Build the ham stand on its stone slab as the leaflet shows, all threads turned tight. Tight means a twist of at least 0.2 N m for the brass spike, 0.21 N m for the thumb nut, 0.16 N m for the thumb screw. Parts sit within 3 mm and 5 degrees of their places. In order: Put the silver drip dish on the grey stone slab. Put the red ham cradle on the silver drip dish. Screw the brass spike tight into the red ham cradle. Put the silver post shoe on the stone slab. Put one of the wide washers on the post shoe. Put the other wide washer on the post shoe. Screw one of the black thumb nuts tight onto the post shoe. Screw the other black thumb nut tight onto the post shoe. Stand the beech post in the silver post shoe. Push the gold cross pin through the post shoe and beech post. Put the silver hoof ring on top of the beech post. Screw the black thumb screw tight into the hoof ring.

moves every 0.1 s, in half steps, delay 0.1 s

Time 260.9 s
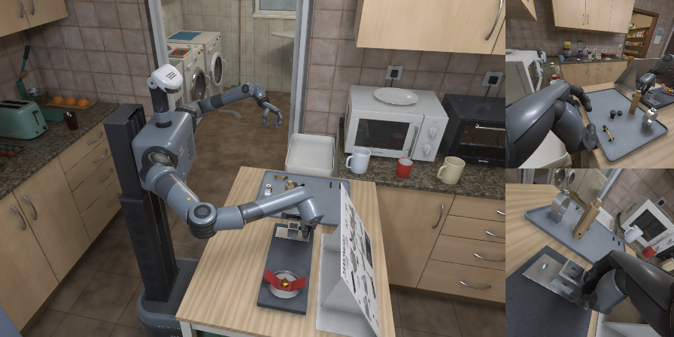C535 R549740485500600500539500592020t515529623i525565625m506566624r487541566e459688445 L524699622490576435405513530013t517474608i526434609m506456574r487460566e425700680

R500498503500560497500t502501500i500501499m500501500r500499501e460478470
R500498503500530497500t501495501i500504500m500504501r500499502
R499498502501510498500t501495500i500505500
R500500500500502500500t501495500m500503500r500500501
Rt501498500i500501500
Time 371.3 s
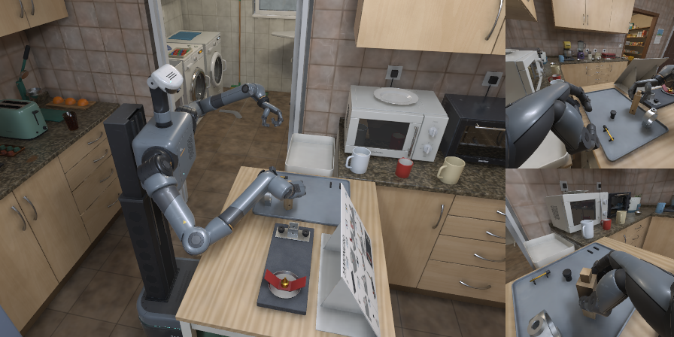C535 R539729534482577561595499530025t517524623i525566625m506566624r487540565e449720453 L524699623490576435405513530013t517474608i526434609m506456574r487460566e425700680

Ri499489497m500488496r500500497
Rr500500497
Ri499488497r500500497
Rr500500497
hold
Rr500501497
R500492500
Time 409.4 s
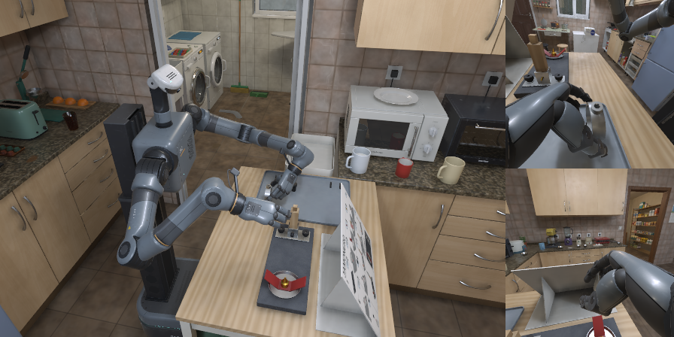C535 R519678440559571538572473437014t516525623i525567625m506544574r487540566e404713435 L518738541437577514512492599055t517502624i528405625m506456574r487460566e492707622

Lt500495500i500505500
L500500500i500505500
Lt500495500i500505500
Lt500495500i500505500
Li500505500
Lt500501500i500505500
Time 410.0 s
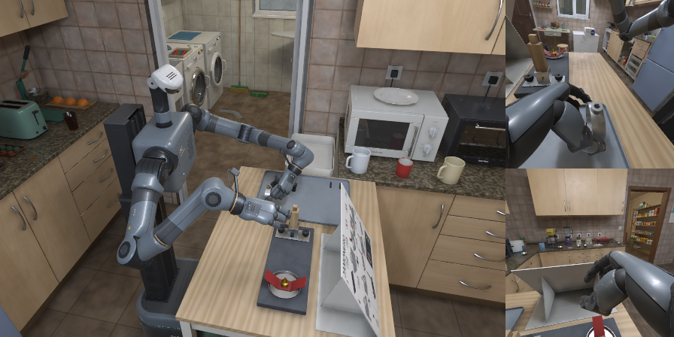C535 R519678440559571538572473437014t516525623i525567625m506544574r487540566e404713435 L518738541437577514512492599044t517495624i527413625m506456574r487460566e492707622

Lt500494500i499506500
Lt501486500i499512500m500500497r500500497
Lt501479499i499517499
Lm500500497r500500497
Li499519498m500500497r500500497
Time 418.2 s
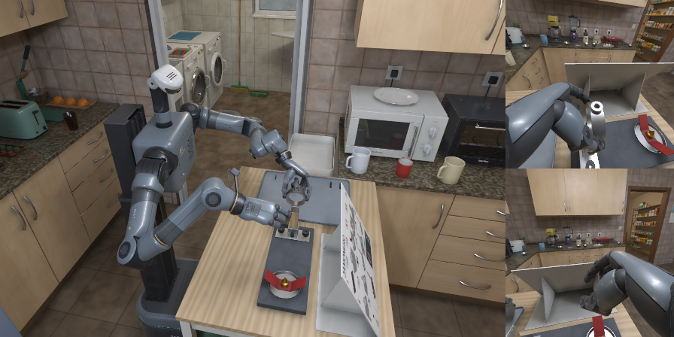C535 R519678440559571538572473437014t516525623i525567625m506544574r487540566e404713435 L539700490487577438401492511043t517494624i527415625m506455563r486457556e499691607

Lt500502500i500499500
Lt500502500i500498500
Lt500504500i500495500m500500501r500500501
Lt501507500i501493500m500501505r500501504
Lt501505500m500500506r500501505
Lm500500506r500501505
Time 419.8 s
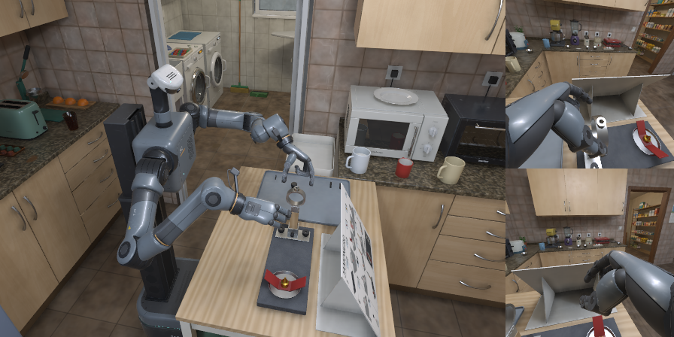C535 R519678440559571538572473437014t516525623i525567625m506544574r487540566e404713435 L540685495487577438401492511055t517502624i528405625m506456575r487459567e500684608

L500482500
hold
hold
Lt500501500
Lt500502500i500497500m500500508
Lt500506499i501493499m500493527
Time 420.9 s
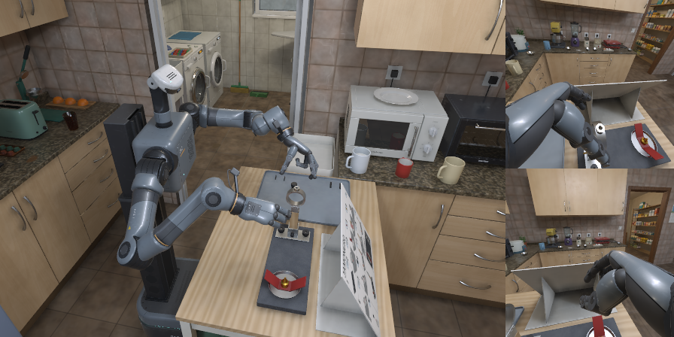C535 R519678440559571538572473437014t516525623i525567625m506544574r487540566e404713435 L540679495487578438401492511096t517512622i529397625m506403626r487459567e500681607

hold
hold
L505524538509502497500t500496501i500502500m500506500e499504533
L509550575519504494500t500491502i499508500m500513500e497510561
L512560591523506494500t500488501i499509499m500513500e493512570
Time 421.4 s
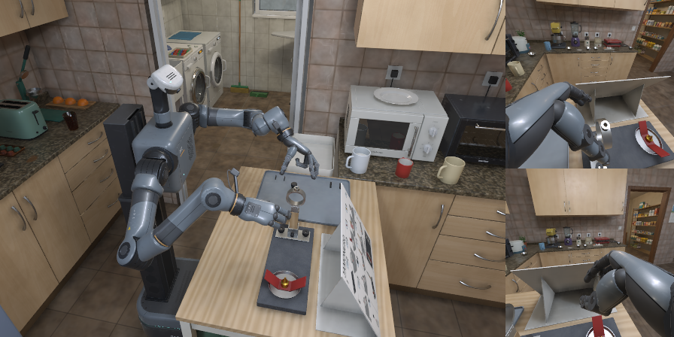C535 R519679439559571538572473437014t516525623i525567625m506544574r487540566e404713435 L541683500488581442401493511095t517510623i528401626m506397624r487459567e500681610

L510560590523506494500t500486500i499507498m500512500
L510562587525506493500t500489500i499507499m500512500
L509562585526506494500t500488500i499511500m500512500
L508562586526504494500t500487500i499513500m500512500
L507562588525504493500t500497500i500502500m500501500
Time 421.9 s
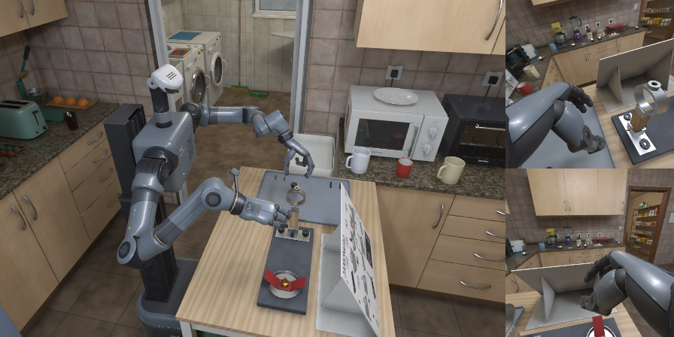C535 R519678440559571538572473437014t516525623i525567625m506544574r487540566e404713435 L544699525491592462401496515057t517491624i527417625m506418624r487459567e497686628

L509562589525506493500t501486499i500505500m500506499r500500498
L510560587525506496500t500498500i500504500m500504500r500501500e475502553
L508562586525504496500t500497500e472498554
L507562585525504493500t500494499i500504500m500503500e470498554
L507564585525504493500t501480496i499509499m500508498r500500498
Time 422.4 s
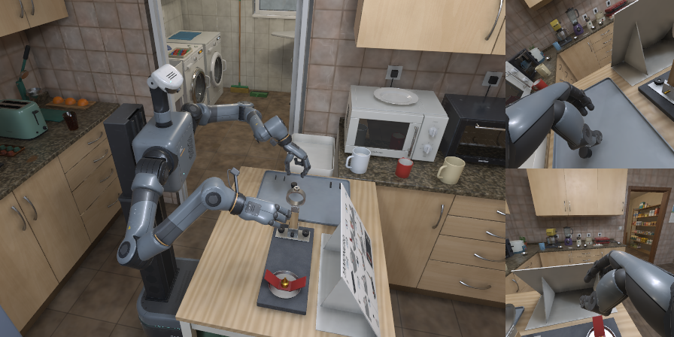C535 R519678440559571538572473437014t516525623i525567625m506544574r487540566e404713435 L546717550496599484402499519041t517482624i526424625m506425624r487460566e490687644

L507564581523504494500t500498500i500502500m500501500r500499500
L504558557517504497500t500508501i500498500m500497501
L502548536509502497500t499512502
L501538516r500500501
L500528503
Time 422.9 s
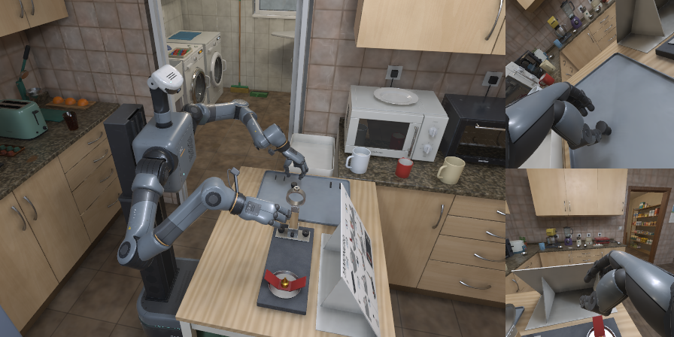C535 R519678440559571538572473437014t516525623i525567625m506544574r487540566e404713435 L548732566500600500402500522039t517481623i526426624m506425625r487459566e483689654

L500522500502500501500
L500514500
L500508500
hold
hold
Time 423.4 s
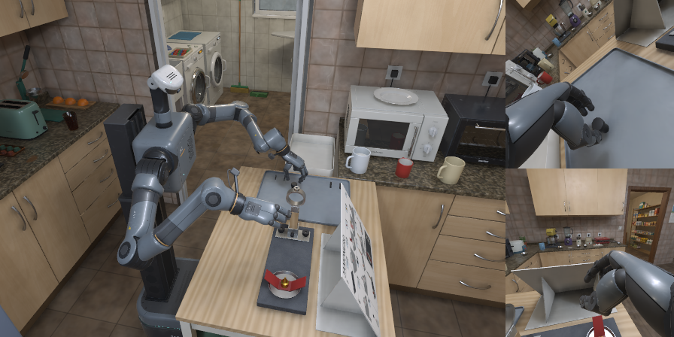C535 R519678440559571538572473437014t516525623i525567625m506544574r487540566e404713435 L548736566500600501403500522040t517482624i526425624m506425625r487460567e483692654

hold
L500522500
L500544500498502499500
L500540500
L499522502
L500510500
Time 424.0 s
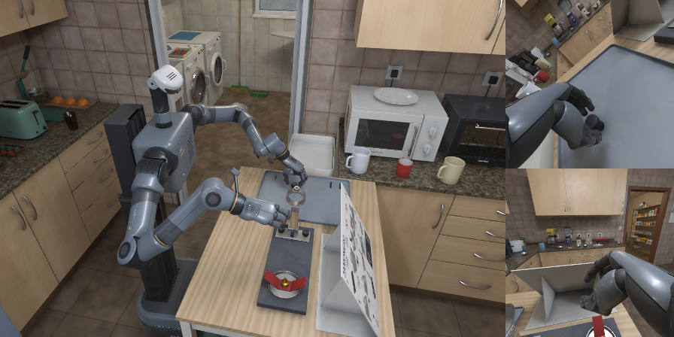C535 R519678440559571538572473437014t516525623i525567625m506544574r487540566e404713435 L548743566500600500403500523040t517482624i526425624m506425625r487460567e482695654

hold
hold
Lt500496500i500502500m500503500
Lt500494500i500504500m500505500
Lt500494500i500504500m500505500
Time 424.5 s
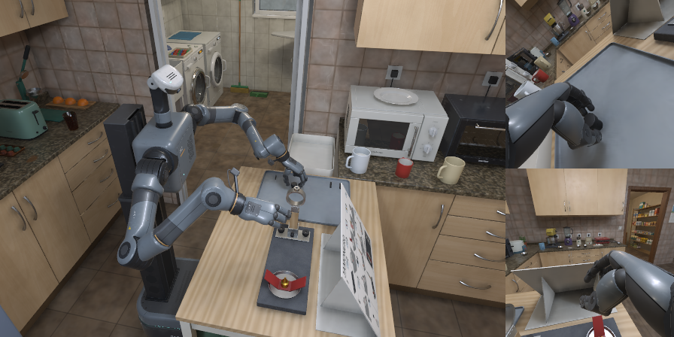C535 R519678440559571538572473437014t516525623i525567625m506544574r487540566e404713435 L548744566500600500403500523037t517480624i526426624m506427625r487460567e482696654

Lt500495500i500504500m500505500
Lt500496500i500504500m500505500
Lt500496500i500504500m500505500
Lt500501500i500504500m500501500
Li500504501
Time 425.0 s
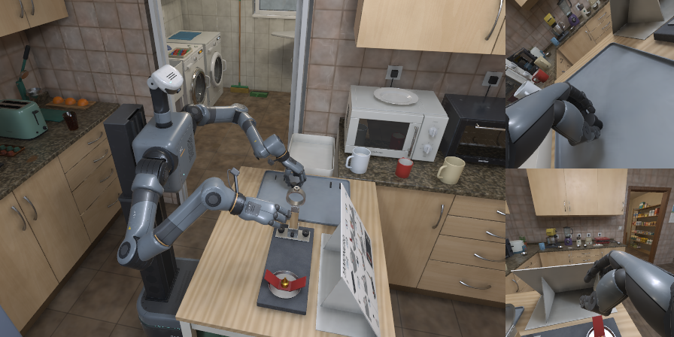C535 R519678440559571538572473437014t516525623i525567625m506544574r487540566e404713435 L548744566500600500403500523025t517474624i525433624m506433625r487460567e482696654

Li500504500
Lt500496499i500500499m500502499
L499500502t501490498i500502499m500505499r500500498
Lm500504499r500500497
Lt501491498i500504499m500505498r500500497
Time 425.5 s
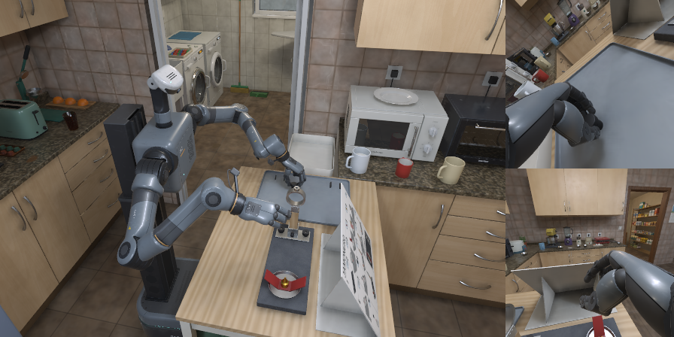C535 R519678440559571538572473437014t516525623i525567625m506544574r487540566e404713435 L548744566500600500403500523023t517473623i525434625m506434625r487459566e482696654

Lt501490498i500505499m500506498r500500497
Lr500500497
Lr500500497
Lr500500497
L500498500r500500497
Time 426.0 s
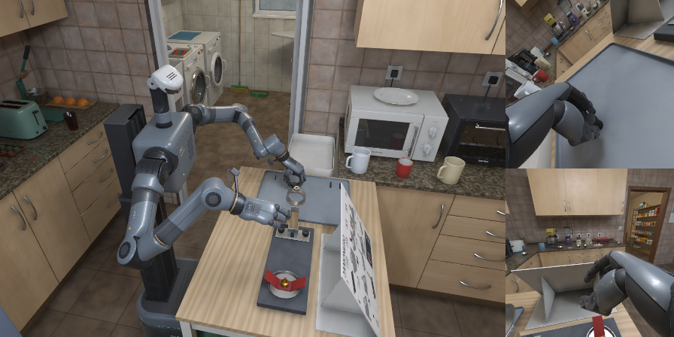C535 R519678440559571538572473437014t516525623i525567625m506544574r487540566e404713435 L548744566500600500403500523022t517473623i525435625m506434625r487459561e482696654

L500490500
L500480500r500499498
L500470500
L499464494e509480494
L496462463500502500500r500499499e523486474
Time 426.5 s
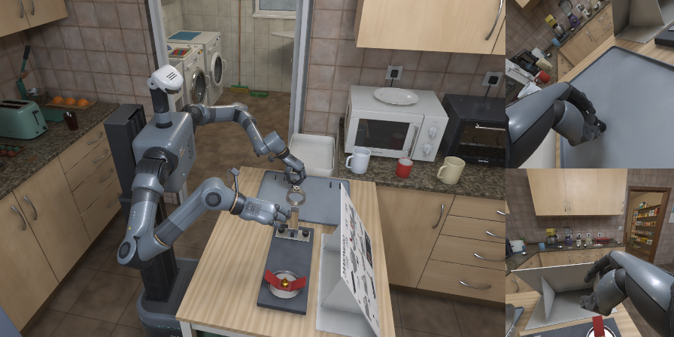C535 R519678440559571538572473437014t516525623i525567625m506544574r487540566e404713435 L548739566500600500403500523022t517473623i525435625m506434625r487459558e482694654

L492464431500506500500e535490456
L490460410500510500500e543496438
L491450408500510500500e544490430
L489436417500508500500
L491422428500506500500
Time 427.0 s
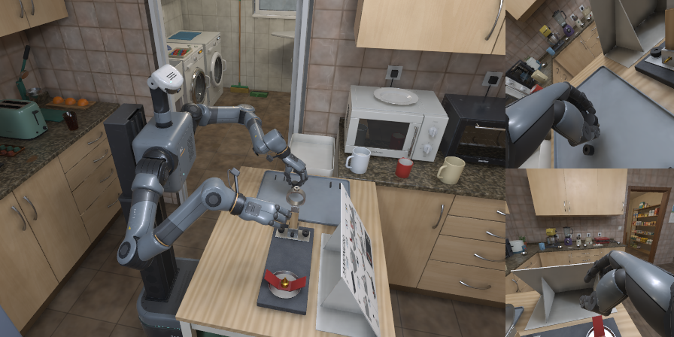C535 R519678440559571537572473437014t516525623i525567625m506544574r487540566e404713435 L546727546500600500404500529022t517473623i525435625m506434625r486458557e491691642

L491414435500506500500
L492410438498506499500
L493410439498506499500
L495410441500506500500e519452438
L493410439500506500500e516446438
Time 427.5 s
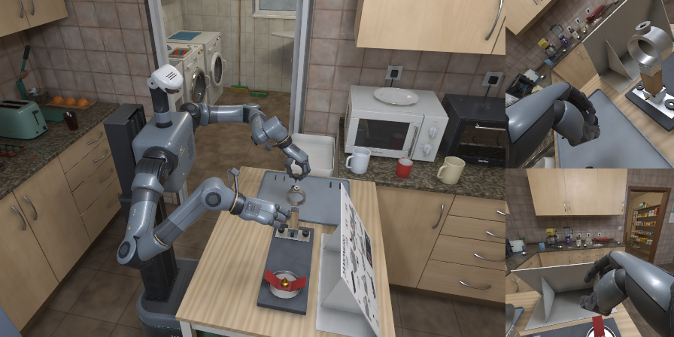C535 R519678440559571537572473437014t516525623i525567625m506544574r487540566e404713435 L544704529500600499406500535022t517473623i525435625m506434625r486458557e498682625

L491410440498506499500e509444438
L492412441500506500500
L492412438500506500500
L491420433498506499500
L489430424500508497500
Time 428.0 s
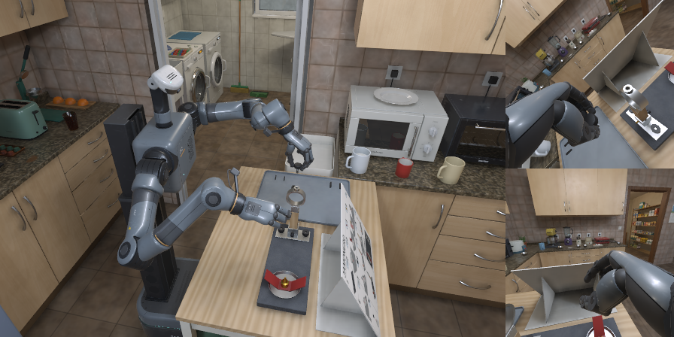C535 R519678440559571537572473437014t516525623i525567625m506544574r487540566e404713435 L541680512499600499408500540022t517473623i525435625m506434625r486458557e500667607

L488452412500508497500
L487474406498508499500t500489497i500505498
L490494420498508499500t501488497i500506498m500507497
L494508442498506499500t501486496i500506498m500508497
L498518472t501485496i500507498
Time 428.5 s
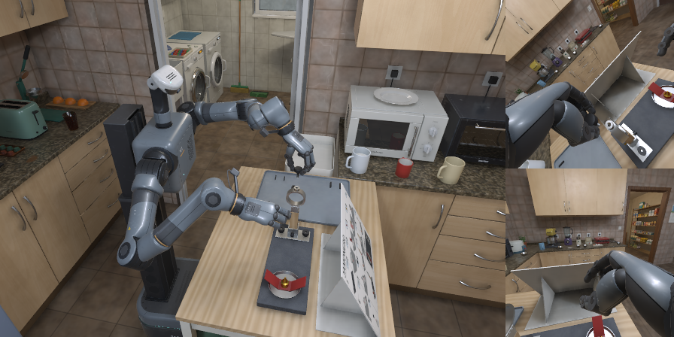C535 R519678439559571538572473437014t516525623i525567625m506544574r487540566e404713435 L538672490500600499411500547022t516473623i525435624m506434624r486458557e495658585

L499522494t501488497i500505499m500507498
L502520504t501491498i500504499m500506498
L500516503e505502511
L500512500e503498502
L500506500t501490498
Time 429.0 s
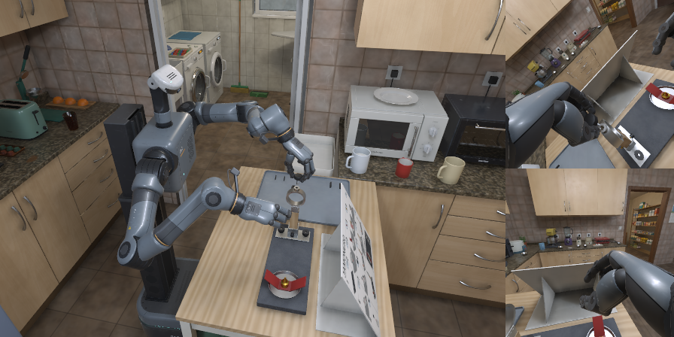C535 R519678440559571538572473437014t516525623i525567625m506544574r487540566e404713435 L538677488500600499412501547022t516473623i525435624m506434625r486458557e495660583

hold
L499500502
hold
hold
hold
L500500500502500501500
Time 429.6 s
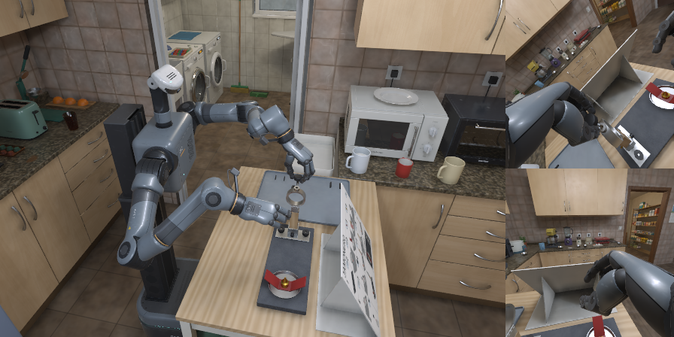C535 R519678440559571538572473437014t516525623i525567625m506544574r487540566e404713435 L538677488500600499412501547022t516473624i525435624m506434625r486458557e495661584

L497500500
L496502499
L497504500
L499508502
L499510502
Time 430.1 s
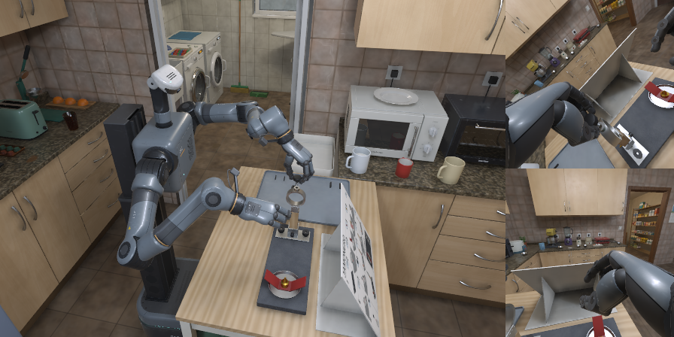C535 R519678440559571538572473437014t516525623i525567625m506544574r487540566e404713435 L537678488500600499412500547022t516473624i525435624m506434625r486458557e495661584

L500512500
L500512500
L500512500
L500510500
L499510502
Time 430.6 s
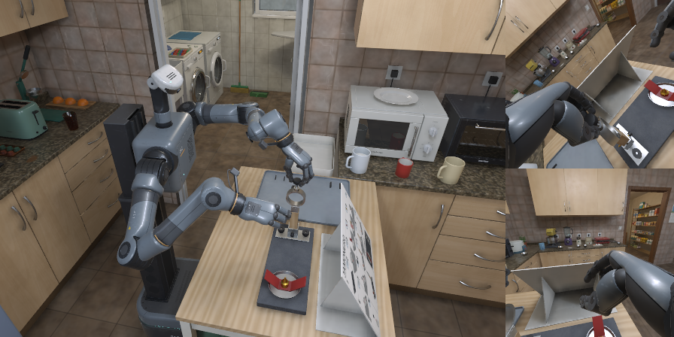C535 R519678440559571538572473437014t516525623i525567625m506544574r487540566e404713435 L538681488500600499412500547022t516473624i525435624m506434625r486458557e496662584

L499510502
L500510500
L500510500
L498510499
L500510500
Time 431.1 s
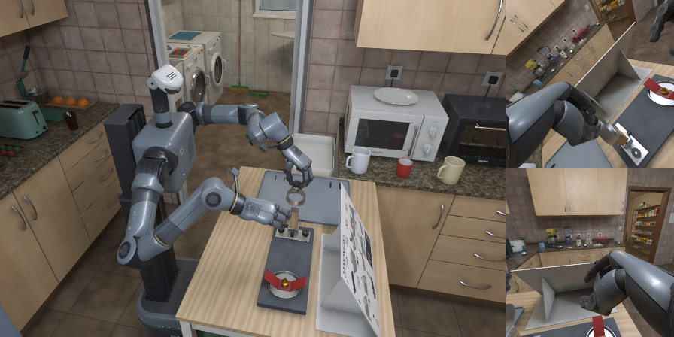C535 R519678440559571538572473437014t516525623i525567625m506544574r487540566e404713435 L538684488500600499412500547022t516473624i525435624m506434625r486458557e496664585

L499512502502502501500i500505499
L500498500500500500500t502487497i500506499m500507498
Lm500507497
L501500498500500500500
L499500502
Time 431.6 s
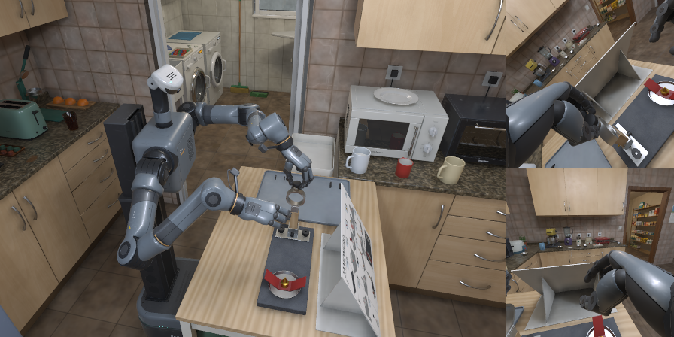C535 R519678440559571538572473437014t516525623i525567625m506544574r487540566e404713435 L538684488500600499412501547022t517473624i525435625m506434624r486458557e496664585

hold
hold
Lt501490497i500504498m500506498
Ri500501500
Rt500494502i501508502m500500507 L500500500t501490498i500504499
Rt500482502i502520502m500507526
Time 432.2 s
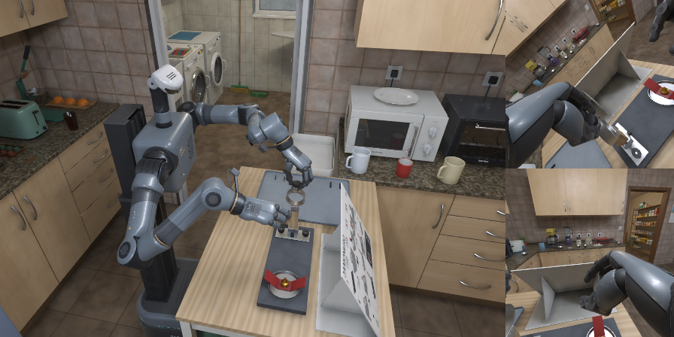C535 R519678440559571538572473437014t516525623i525567625m506544574r487540566e404713435 L538684488500600499412500547022t517473623i525435624m506434624r486458557e496664585

Rt501472501i503531500m500532544
Rt501471498i503529497m500555540
Rt500479496i502518496m500550521
Rt500489497m500533504
Rm500515500
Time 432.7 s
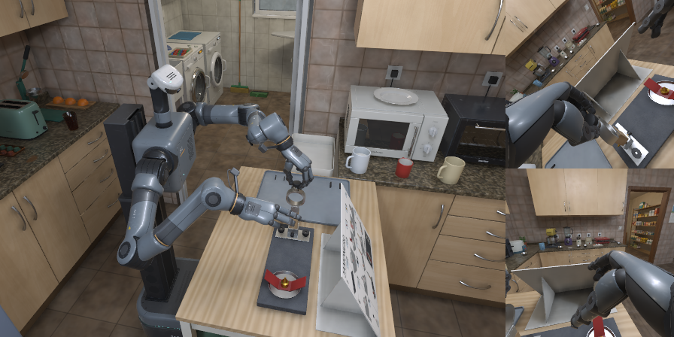C535 R519678440559571538572473437089t517492623i529604624m506592625r487540566e404713435 L538684488500600499412500547022t517473624i525435624m506434624r486458557e496664585

hold
hold
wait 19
R500500503502498501500t500503501i500501500m500499500
R510508517512490501500t500509502i500497501m500495500
R519514533520480499500i500496500
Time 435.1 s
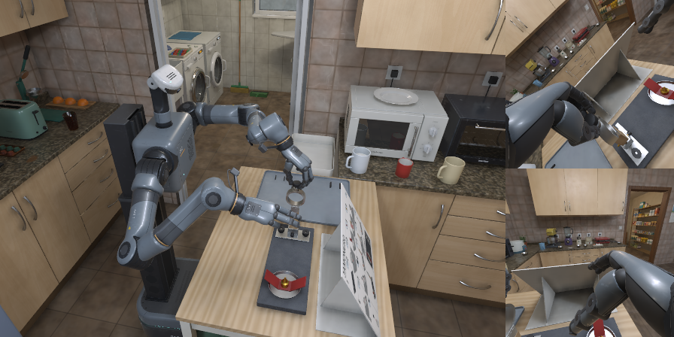C535 R519678440559571538573473437096t517488622i529603624m506607625r487540566e404713435 L537684488500600499412500547022t517473624i525435624m506434624r486458557e496664585

R523518540526476498500i500495500m500496500
R523518540527476499500t500502500i500497500m500496500 L500500500502500501500
R523518540527476499500m500496500
R522518542526476501500i500499500m500496500
R524518543527476499500t500505501i500497500m500499500
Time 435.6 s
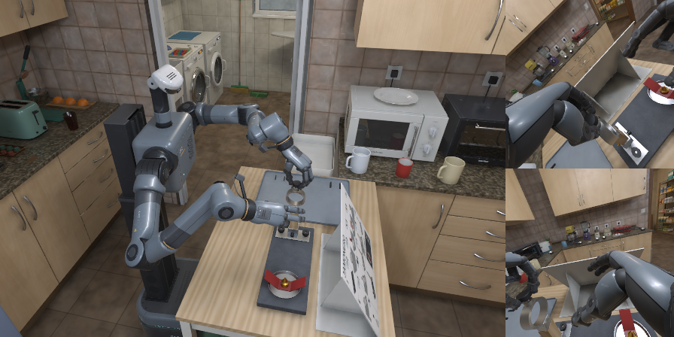C535 R524683451549559564585486449086t517497624i528598625m506600625r487540566e410717437 L537684488500600500412500547022t517473624i525435624m506434624r486458557e496664584

R525520542527476499500t500499500i500500499m500499500
R525522542526476501500t500499500i500501500
R525522542526476501500
R523532540524478500500
R520542541523480499500
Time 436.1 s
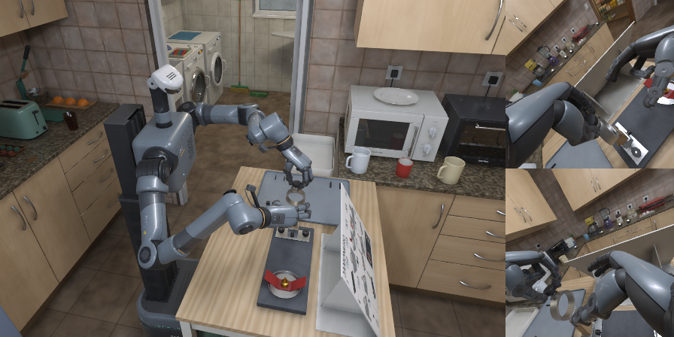C535 R531688463531540586595497468084t517497624i528597625m506598625r487540566e418722441 L537684488500600500412500547022t517473624i525435624m506434624r486458557e496664584

R517536546513488499500
R512526552
R508514545500500500500 Lt500490497m500505498
R504508532 L499500502
R504504515
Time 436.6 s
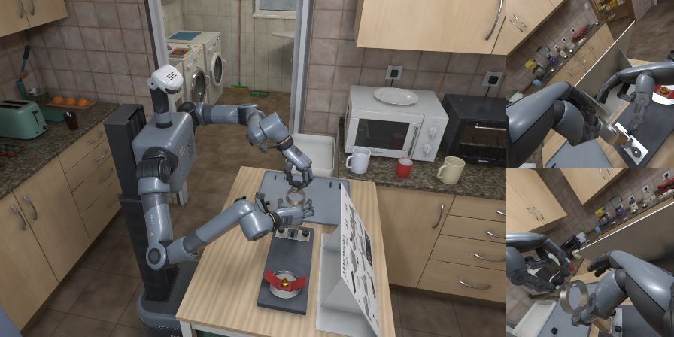C535 R535695475522531592597499477084t517497624i528597625m506598625r487540566e421728446 L537684488500600500412500547022t517473624i525435624m506434624r486458557e496664584

hold
R500500500
hold
hold
R501504516t500501500i500499500
R504508529t500505501i500498501m500497500
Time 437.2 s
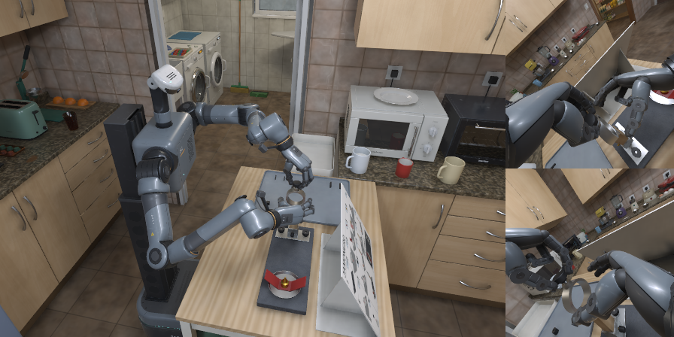C535 R535696477522531592597499477084t517497624i528597625m506598625r487540566e422728447 L537684488500600500412500547022t516473623i525435624m506434624r486458557e496664585

R506508533t500501500i500499500m500498500
R506508533t500502500
R505508528t500510501i500495500m500495500r500500498
R503506519t500500499i500498499m500498499r500500501
Rt500504500i500498500m500497500r500501500
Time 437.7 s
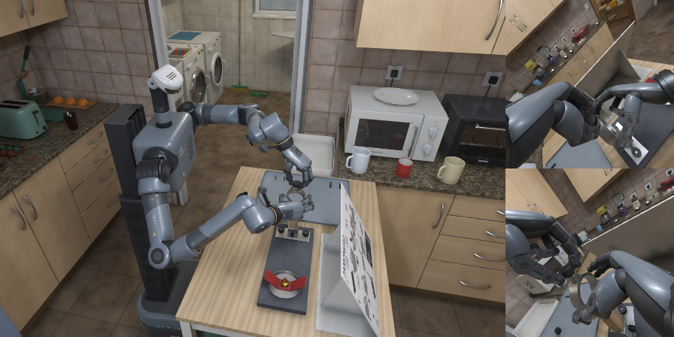C535 R537698485522531592597499477076t517502625i528595625m506595625r487540566e422730449 L538684488500600500412500547022t516473623i525435624m506434624r486458557e496664585

Rt500512500i500494501m500493500r500501498
Rt500496499i500501500m500501500r500500501
Rt500494499i500498499m500496500r500499501
Rt500494499m500499500 Lt501491498i500505498m500506498
Ri500497500m500499500
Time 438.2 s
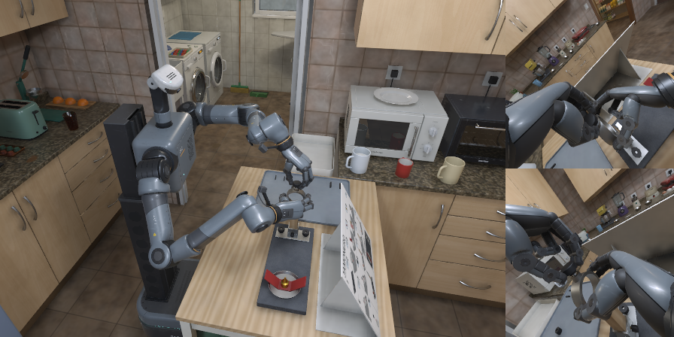C535 R537699486522531592597499477072t517503624i528591625m506590625r487540566e422730449 L538684488500600500412500547022t516473623i525435624m506434624r486458557e496664585

Ri499494500m500502500 Li500505499
hold
Ri500500499
Rt500510501i500497501m500495500r500500499
Rt501519500i499492500m500490499r500500497
Rt501525499i499488500m500487498
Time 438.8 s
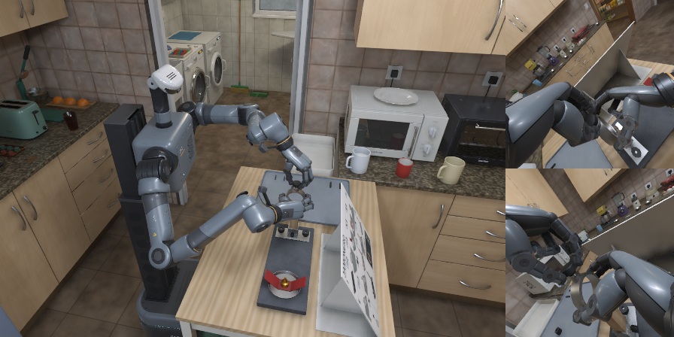C535 R537699486522531592597499477069t517502624i527587624m506589625r487540566e422730449 L537684488500600500412500547022t516473623i525435624m506434624r486458557e496664585

Rr500500497
Rt501523498i499486499m500488498r500500497
Rr500500497
Rt502523498r500500497
Rr500500497
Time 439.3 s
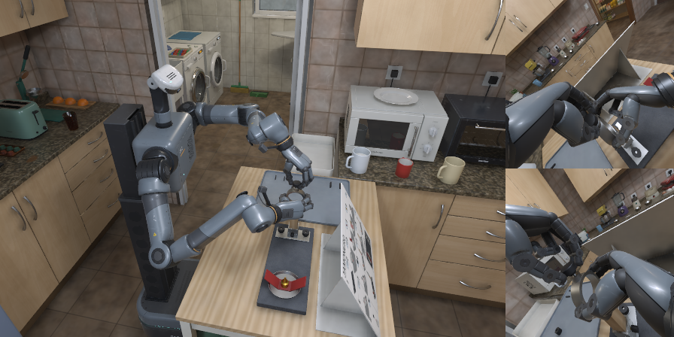C535 R537699486522531592597499477062t516507624i527585625m506586624r487540561e422730449 L537684488500600500412500547022t516473623i525435624m506434624r486458557e496664585

hold
Rt503532495i499482498m500484497r500501498 L502500501500524500500t502484496i500507498m500508497
R502500501500498500500t503534494i499481498m500483497 L502498504502564501500t502480494i499510497m500510496
R503500502500496500500t503535494m500482497r500501499 L504496505502592501500t502478494i499511497m500511496
R504500501500494500500r500501499 L504496505499602502500t502476492i499512496m500513495
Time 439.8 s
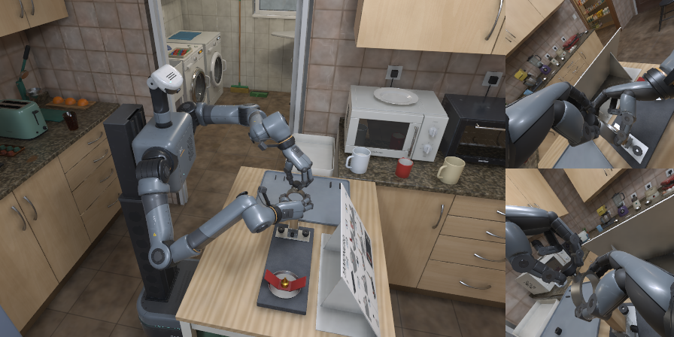C535 R537699486522531593597499477062t516507624i527585625m506586624r487541558e423730449 L537684488499600501424499565022t517473623i525435624m506434624r486458557e497666587

R503500500 L502496504497604500500t501487497i500506498m500506498
L502496501497604500500t500501500i500499500m500499500
Lt500501500
L498498499500474500500t500502500i500499500m500498500
L499498502501414498500t499502500i500498500m500498500
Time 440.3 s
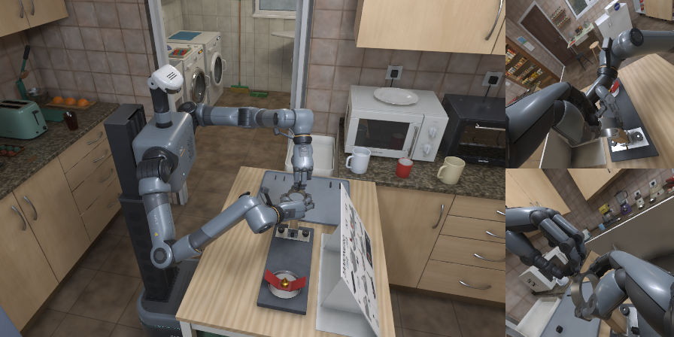C535 R538699486520531593598499480061t517508624i527585625m506586624r487542557e424729449 L538684488499600500497500600024t518474624i525434624m506433624r486458557e496667583

L498500503500394500500t500503500i500497500m500498500e508490530
L498500499500388500500t500502500m500498500
L500500493500386500500
L499500492500384500500t500495500i500504500m500504500r500502510
L499500494501382498500t500494500m500505500
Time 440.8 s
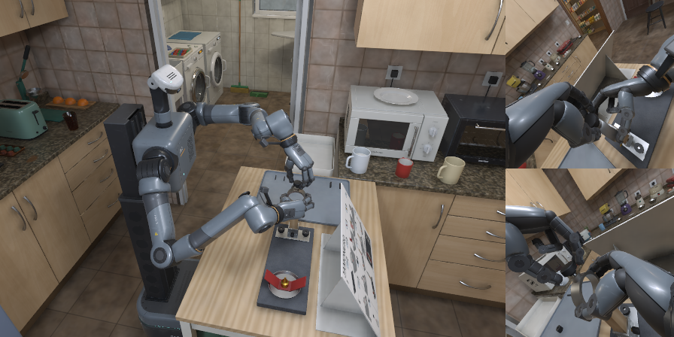C535 R538699486520531593598499480061t517508624i527585625m506586624r487542557e424729449 L538684489499600501418499557030t517477624i526430625m506430625r486458557e496664586

L501500498501412498500i500505500m500505500e461460429
L500500500501498498500t501492498i500503499m500503498r500500502
L498500503500578500500t502479493i499508497m500509496r500500498
L500500510499612502500t503469488i499513495m500513494r500500497
L501500508499618502500m500514494r500500497
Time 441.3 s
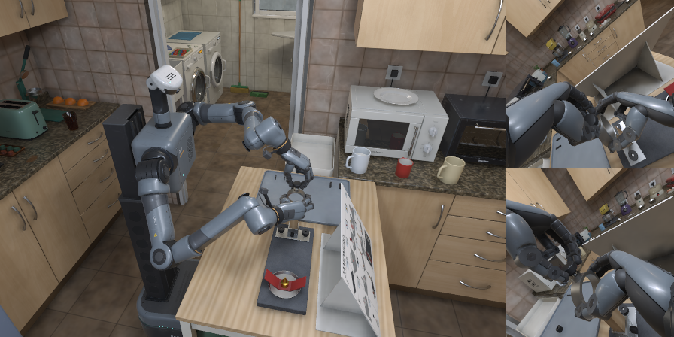C535 R537699485520531593598499480061t517508624i527585625m506586625r487542557e424729449 L538684487500600501404499529022t518472623i525434624m506434624r487460566e494660581

L500500503499616502500t503470488i499515496m500515494r500500497
L500498497499614502500t502478493i499510497m500511496
L501498498499610502500t500494498i500503499m500503499r500500501
L502498501497598500500t500501500i500499500m500499500
L500498503497530500500t500501500i500499500m500499500
